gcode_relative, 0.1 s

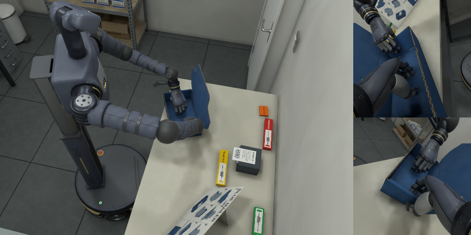R 508 -102 40, 1 0 -100, -5 100 0, 30, tips 15 25 123, 21 69 124, 4 71 124, -13 70 122, -28 72 109. L 469 69 18, 1 -1 -100, -22 97 -1, 36, tips 15 -21 124, 21 -73 126, 4 -72 125, -13 -72 121, -28 -74 109. Base. Camera 303 -999 1437, 9 58 -81, 99 -15 1

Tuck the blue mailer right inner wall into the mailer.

T1 G91 G1 X-0.2 Y-1.5 Z-1.1 A0.5 B0.0 C0.0 S13.2
T1 M100 (thumb) 0.0 1.5 0.1
T1 M100 (index) 0.0 -1.1 0.2
T1 M100 (middle) 0.0 -1.3 0.1
T1 M100 (ring) 0.0 -1.2 0.0
T2 G91 G1 X0.0 Y0.0 Z0.0 A0.0 B0.0 C0.0 S46.2
T2 M100 (thumb) 0.1 -0.7 -1.0
